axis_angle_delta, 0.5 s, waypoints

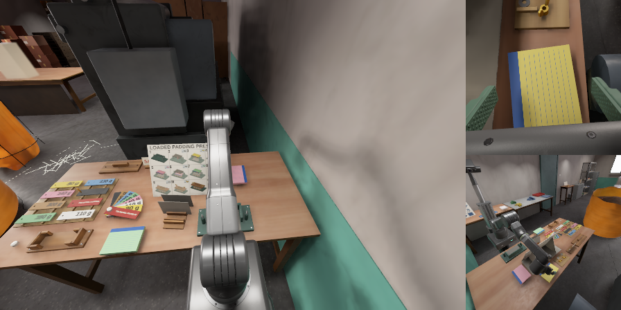R 766 69 105, -3 56 -83, 100 5 -1, 110. Base. Camera -81 -8 763, 76 -7 -64, -10 -100 0

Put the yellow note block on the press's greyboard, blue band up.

position: -0.3 1.7 -6.2; rotation: -0.37 -0.06 0.93 3.0
